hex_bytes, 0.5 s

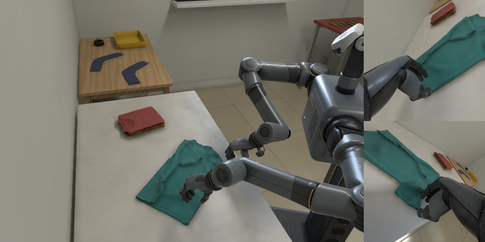R 246 837 881, 0 100 2, -87 -1 50, 28, tips 17 25 123, 25 69 125, 6 69 125, -15 69 121. L 69 800 659, -1 100 0, 86 1 -51, 28, tips 17 -25 123, 25 -69 124, 6 -69 125, -15 -69 121. Base. Camera 1671, 1 58 81, 100 -2 0

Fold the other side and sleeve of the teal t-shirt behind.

811802837800800800B5D800800800800800800800800800800800800800800800800800800B6D800800800800800800800800800800800800800800800
